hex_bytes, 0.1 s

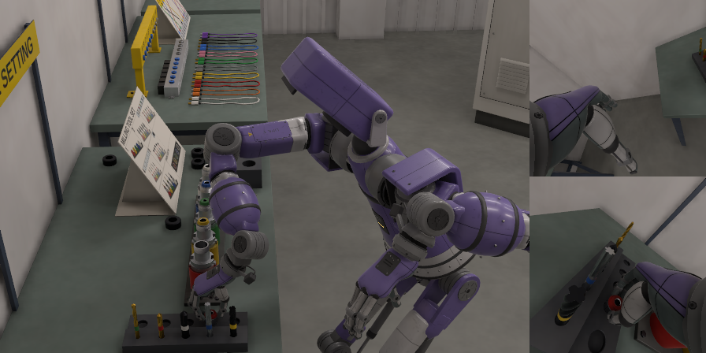R -151 1176 1344, 1 100 0, -100 1 -3, 28, tips 15 25 124, 24 68 126, 6 68 125, -10 40 66. L 193 895 1017, 0 100 0, 83 0 55, 96, tips 15 12 123, 21 -106 124, 4 -106 125, -13 -107 122. Base. Camera 1217, -1 50 86, 100 1 0

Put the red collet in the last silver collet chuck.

800800800800800800B7680381280280382A805800800800800800800800800800800800800000800800800800800800800800800800800800800800800
